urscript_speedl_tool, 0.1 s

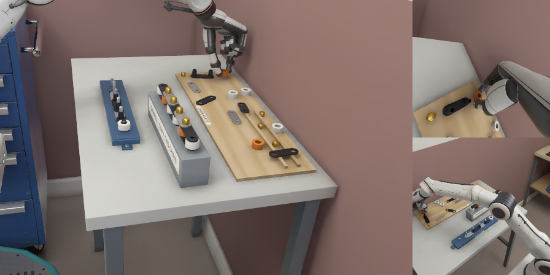R 96 502 1281, 17 97 -17, 69 0 72, 11, tips 21 45 176, 22 89 178, 10 64 89, -14 61 79, -31 59 72. Base. Camera 1392, 4 51 86, 100 -8 0

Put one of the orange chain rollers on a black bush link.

speedl(in_tool([-0.046, -0.119, -0.107, 0.03, 0.00, 0.17]), a=5)
rq_move(255)
set_thumb([0.000, 0.000, 0.000])
set_index([0.000, 0.000, 0.000])
set_middle([0.000, 0.000, 0.000])
set_ring([0.000, 0.000, 0.000])
set_little([0.000, 0.000, 0.000])
set_base([0.000, 0.000, 0.00])
